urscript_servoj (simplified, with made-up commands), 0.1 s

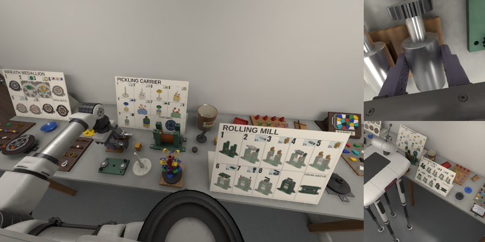R joints -103 91 90 101 91 90 90, 551 413 925, 1 2 -100, -100 -5 -1, 43. Torso joints 665. Base. Head 9 46. Camera 249 12 1458, 69 10 -72, 15 -99 0
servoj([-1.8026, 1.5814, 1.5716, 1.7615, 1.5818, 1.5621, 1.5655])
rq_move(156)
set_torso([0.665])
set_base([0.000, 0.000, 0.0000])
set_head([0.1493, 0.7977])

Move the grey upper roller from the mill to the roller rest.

servoj([-1.8003, 1.5794, 1.5761, 1.7628, 1.5860, 1.5587, 1.5615])
rq_move(122)
set_base([0.000, 0.000, -0.0002])
set_head([0.1466, 0.7976])
